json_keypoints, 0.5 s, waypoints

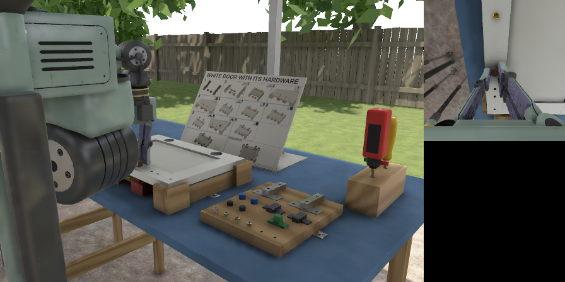R 491 272 91, 0 0 -100, 100 0 0, 15. Base. Camera 10 -459 360, 69 68 -26, 70 -71 0
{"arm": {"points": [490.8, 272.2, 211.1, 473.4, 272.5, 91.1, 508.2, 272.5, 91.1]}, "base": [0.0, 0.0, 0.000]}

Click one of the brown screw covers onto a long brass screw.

{"arm": {"points": [491.0, 271.8, 195.3, 477.2, 272.1, 75.3, 504.9, 272.1, 75.3]}}
